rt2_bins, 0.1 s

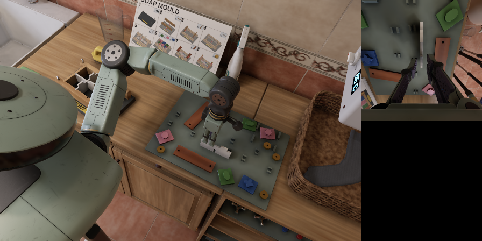R 574 -227 94, 0 0 -100, -99 -12 0, 24. Base. Camera 71 -371 911, 50 27 -82, 56 -82 7

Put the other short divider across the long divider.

0 128 128 121 128 128 128 204 128 128 128
